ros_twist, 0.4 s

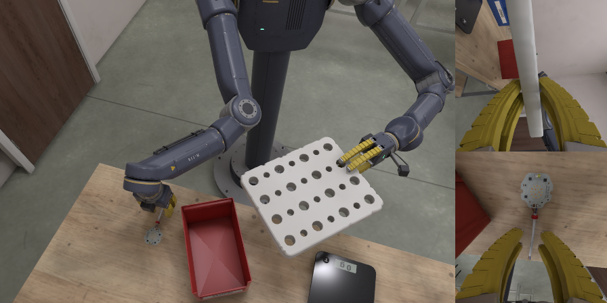R 655 -399 30, -10 3 -99, -29 -96 0, 31. L 624 122 191, 49 -87 0, 0 0 100, 24. Camera 1090 -209 992, -55 1 -83, 3 100 0

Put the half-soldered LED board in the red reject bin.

right_twist: {linear: {x: 0.001, y: -0.005, z: -0.053}, angular: {x: 0.01, y: -0.02, z: -0.02}}
right_gripper: {position: 0.030}
left_twist: {linear: {x: 0.000, y: 0.000, z: 0.000}, angular: {x: 0.00, y: 0.00, z: 0.00}}
left_gripper: {position: 0.017}
